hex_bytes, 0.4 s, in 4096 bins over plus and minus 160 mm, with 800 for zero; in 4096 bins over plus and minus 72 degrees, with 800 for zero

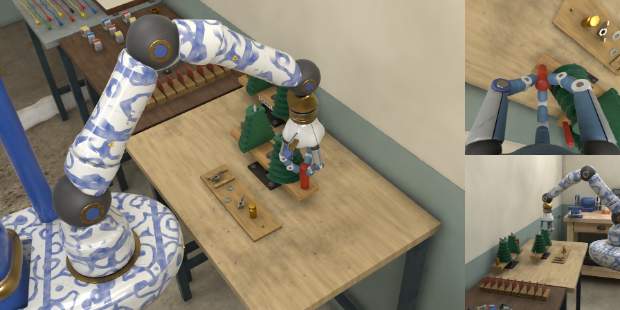R 79 915 962, 0 100 0, -55 0 83, 18, tips 0 -18 146, 15 8 146, -14 8 146. Base. Camera 1040, -7 67 74, 100 10 0

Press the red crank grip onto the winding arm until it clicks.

8028008CF80580D800DB480084B7C47B17D67918547D6786800800800
